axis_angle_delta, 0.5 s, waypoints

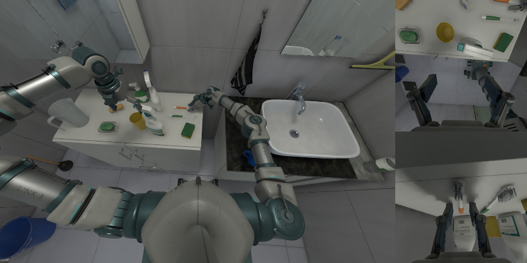R 651 68 871, 7 66 -75, -100 9 0, 35. L 418 310 1160, 0 0 -100, 0 -100 0, 96. Base. Camera 82 4 1624, 45 1 -89, 2 -100 0

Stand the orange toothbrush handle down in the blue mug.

right position: 0.0 0.0 -0.4; rotation: -0.09 -0.19 -0.98 0.1
left position: 0.0 0.0 0.0; rotation: 0.72 -0.69 0.00 0.1
